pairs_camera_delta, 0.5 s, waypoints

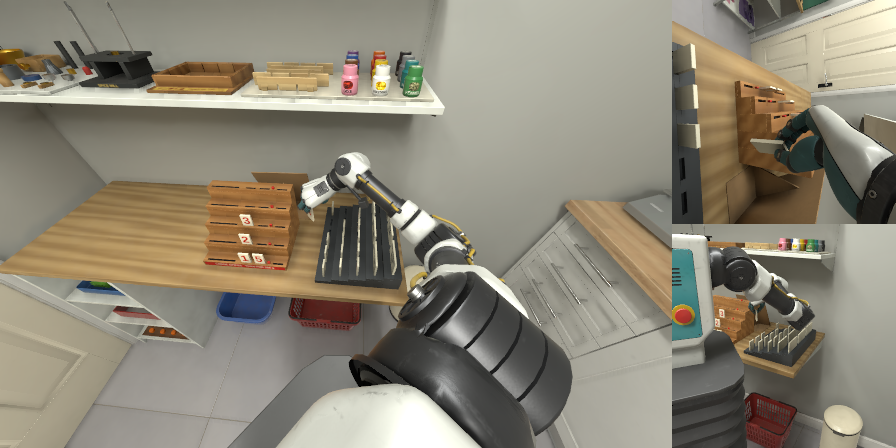R -90 -57 761, -35 24 90, -80 43 -43, 1, tips 15 39 124, 23 55 125, 6 56 125, -10 42 56, -22 42 51. Base. Head -45 46. Camera 686, 0 -70 -72

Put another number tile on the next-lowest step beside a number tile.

position x=-110 y=+39 z=-42 rotation rx=+0.5 ry=-22.1 rz=-23.4 grip=-1 thumb thumb_x=+2 thumb_y=+12 thumb_z=-4 index index_x=-1 index_y=-7 index_z=-3 middle middle_x=+0 middle_y=-6 middle_z=-3 ring ring_x=+0 ring_y=+1 ring_z=+0 little little_x=+0 little_y=+0 little_z=+0 | base forward=+0 left=-1 turn_left=+0.0 | head pan=+0.1 tilt=+0.0
